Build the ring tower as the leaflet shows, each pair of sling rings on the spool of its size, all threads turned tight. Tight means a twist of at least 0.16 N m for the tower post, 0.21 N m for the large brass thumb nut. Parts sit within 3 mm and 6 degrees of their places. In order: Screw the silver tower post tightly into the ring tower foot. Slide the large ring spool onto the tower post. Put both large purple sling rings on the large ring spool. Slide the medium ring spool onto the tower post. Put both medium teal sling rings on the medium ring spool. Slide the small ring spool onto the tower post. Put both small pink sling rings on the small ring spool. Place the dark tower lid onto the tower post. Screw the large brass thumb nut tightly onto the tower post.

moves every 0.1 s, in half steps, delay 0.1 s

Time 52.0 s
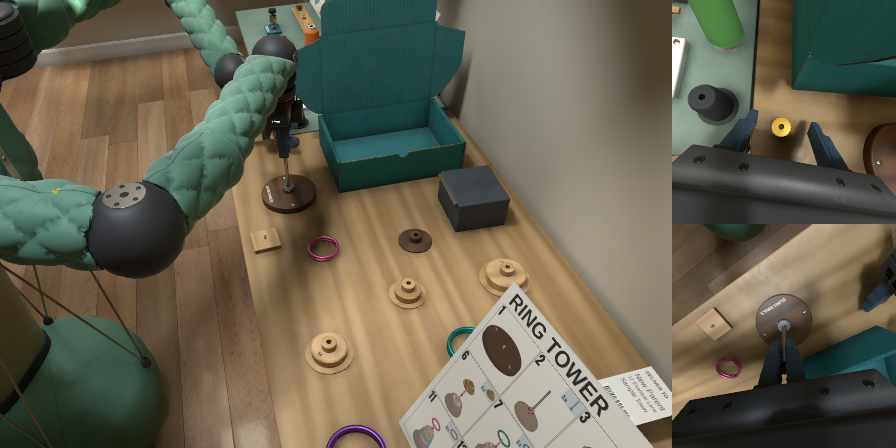C542 R464674499500600500506500600007e429613377 L465696550558581504508500400070e365620648

R497496499500582500500
R499496498500600500500
R497496497500606500500
R497496497500606500500
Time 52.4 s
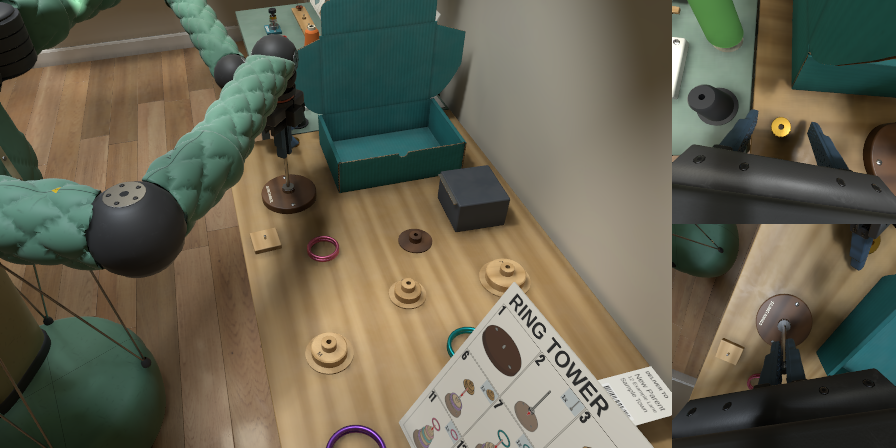C542 R464674499500600500559500581007e429613377 L465696550558581504508500400070e365620648

R497496497500608500500
R497496497500610500500
R497496497500608500500
R497496497498608501500
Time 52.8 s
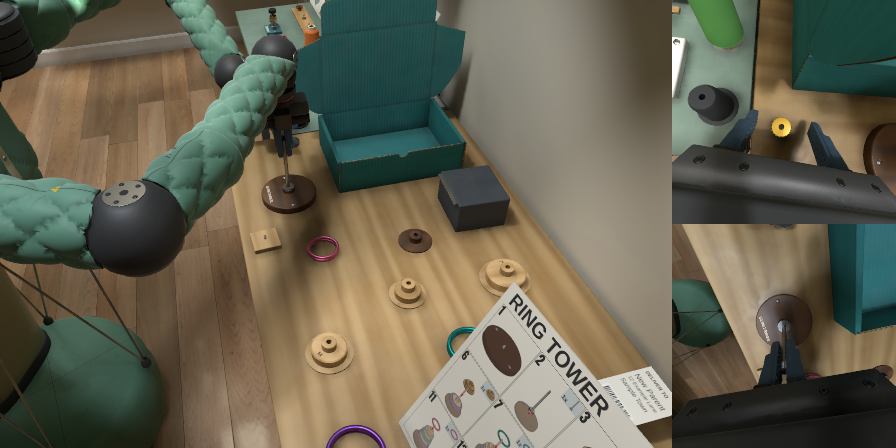C542 R464674499500600500599500512007e429613377 L465696550558581504508500400070e365620648

R497496497498608501500
R497498497500608500500
R497498497498610501500
R497498497498608501500
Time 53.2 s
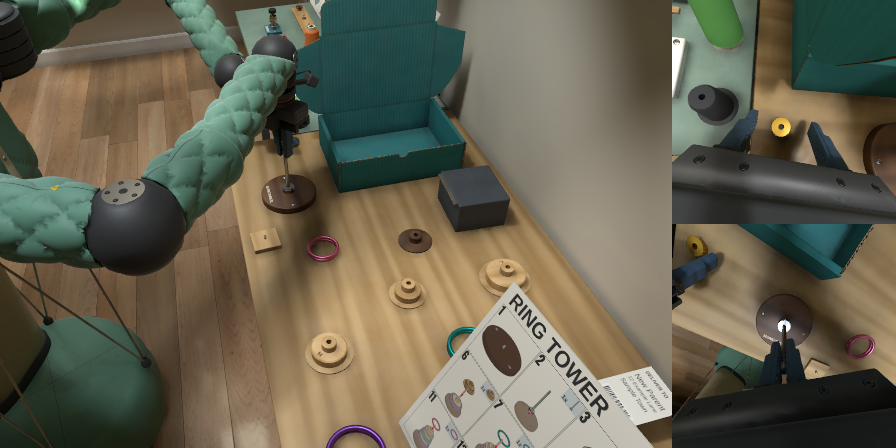C542 R464674499500600500576500435007e429612377 L465696550558581504508500400070e365620648

R495498498500608500500
R495498498501608502500
R495498498501610502500
R495498498501610502500
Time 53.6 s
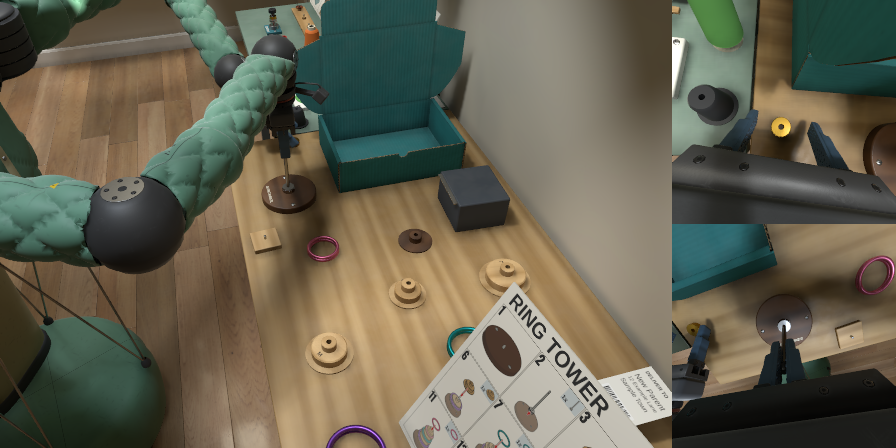C542 R464674499500600500506500400007e429611377 L465696550558581504508500400070e365620648

R496498499501610502500
R496498499501606502500
R496498499501588502500e502496512
R496498499501566502500
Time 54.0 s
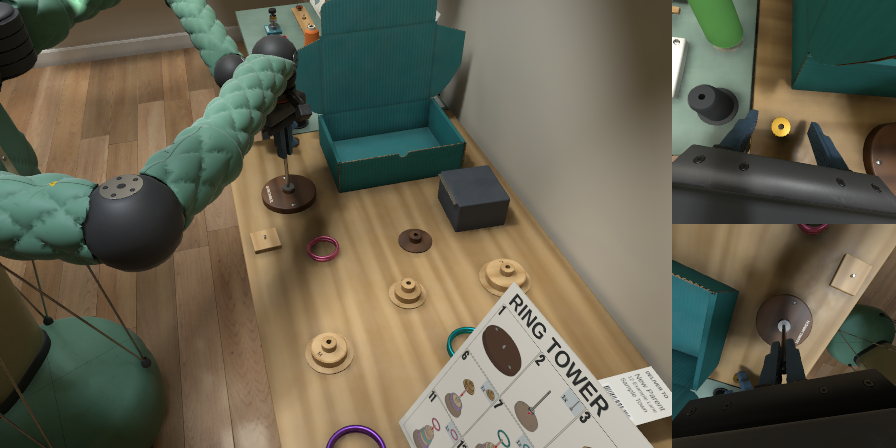C542 R464674499500600500431500428007e429611377 L465696550558581504508500400070e365620648

R497498499500536500500
R497498497500512500500
hold
hold
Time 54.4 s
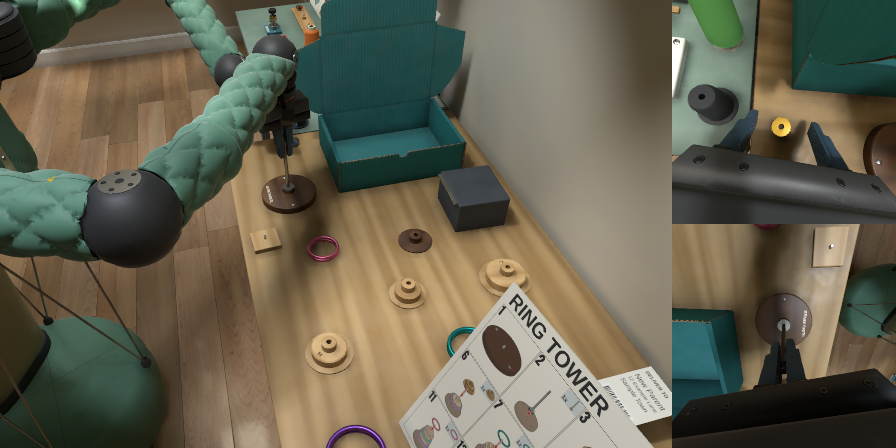C542 R464674499500600500412500452008e429609377 L465696550558581504508500400070e365619648

R497496499
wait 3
R497496499500500500540
R497496499500500500540
R497496499500500500540
R497496499500500500539
